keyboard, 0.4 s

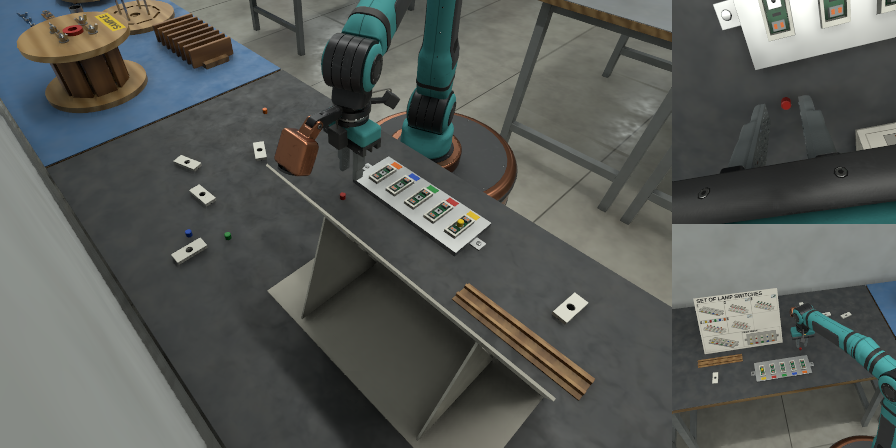R 22 565 668, 0 100 0, 66 0 -75, 28. Base. Camera 636, -1 74 67, 100 1 0

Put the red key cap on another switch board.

> a6 f17 s7
